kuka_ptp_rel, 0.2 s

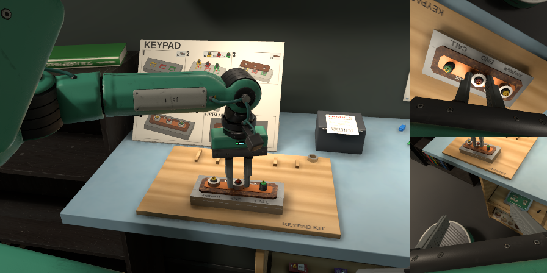R joints 0 61 40 143 -77 89 3, 374 -320 184, 49 54 -68, 72 -69 -4, 110. L joints 97 5 -98 67 -81 86 -97, 662 -56 58, 0 0 -100, -35 94 0, 25. Torso joints 530. Camera 0 -205 523, 84 28 -46, 30 -95 -3

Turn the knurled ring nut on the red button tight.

L: PTP_REL {A1 -0.65, A2 -0.04, A3 1.08, A4 -0.14, A5 -1.04, A6 0.84, A7 -23.84}
L: GRIP(0.4)
